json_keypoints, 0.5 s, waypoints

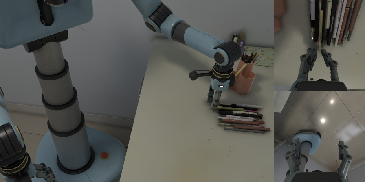R 402 -241 819, 0 0 -100, 0 -100 0, 104. L 427 436 778, 0 1 -100, 74 -68 0, 14. Camera 859 -216 1550, -59 41 -70, 57 82 0
{"right": {"points": [401.9, -241.3, 938.8, 401.8, -179.3, 818.8, 401.8, -303.3, 818.9]}, "left": {"points": [426.9, 434.9, 898.4, 439.4, 424.1, 778.3, 414.4, 447.2, 778.5]}}

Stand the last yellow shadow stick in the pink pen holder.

{"right": {"points": [402.0, -241.1, 938.8, 402.0, -179.1, 818.7, 402.0, -303.1, 818.8]}, "left": {"points": [428.7, 434.4, 883.1, 439.9, 423.4, 762.9, 414.9, 446.4, 763.3]}}
